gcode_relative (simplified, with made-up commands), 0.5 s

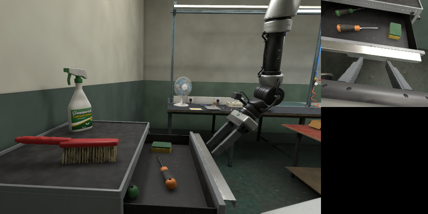R 454 212 55, 22 61 -76, 94 -34 0, 73. Camera -71 586 313, 94 -29 -17, -29 -96 2

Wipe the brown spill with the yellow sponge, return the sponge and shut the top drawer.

G91 G1 X26.6 Y72.7 Z-0.1 A-0.1 B0.0 C0.2 S73.0
